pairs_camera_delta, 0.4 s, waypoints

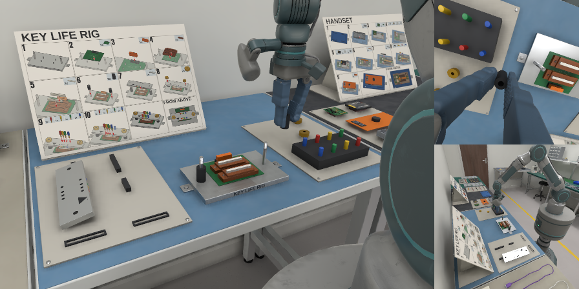R 149 -56 786, -2 89 46, -88 20 -42, 18. Base. Camera 396, 2 -89 -45

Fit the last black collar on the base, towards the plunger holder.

position x=-49 y=+23 z=-55 rotation rx=-0.5 ry=-0.1 rz=+0.2 grip=-6 | base forward=+0 left=+0 turn_left=+0.0
